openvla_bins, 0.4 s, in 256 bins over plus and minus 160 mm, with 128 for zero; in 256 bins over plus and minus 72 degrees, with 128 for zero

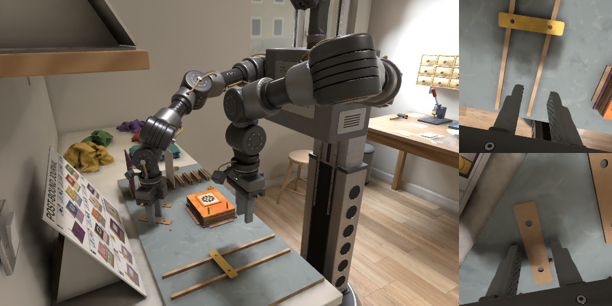R -235 203 933, 1 93 37, 24 -36 90, 36. L 39 157 760, 1 93 36, -47 -32 82, 31. Base. Camera 1371, -1 -93 -36

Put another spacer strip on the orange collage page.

129 130 129 128 128 128 83 128 128 128 128 128 128 71 128 128 128
